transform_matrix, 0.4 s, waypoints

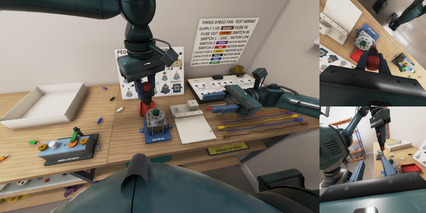R 326 -215 240, 0 100 0, 100 0 0, 48. L 382 -16 259, -1 -1 -100, -46 89 0, 29. Base. Head -10 45. Camera 110 -13 472, 70 -12 -71, -17 -99 0
right matrix: -0.004 1.000 0.002 0.326 0.000 -0.002 1.000 -0.215 1.000 0.004 0.000 0.240; gripper: 0.048
left matrix: -0.888 -0.459 -0.009 0.382 -0.459 0.889 -0.006 -0.016 0.011 -0.001 -1.000 0.259; gripper: 0.029
base: 0.000 0.000 0.000
head: -0.166 0.785

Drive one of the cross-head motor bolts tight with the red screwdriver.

left matrix: -0.191 -0.982 -0.003 0.384 -0.982 0.191 -0.002 -0.014 0.002 0.002 -1.000 0.258; gripper: 0.000
head: -0.165 0.785
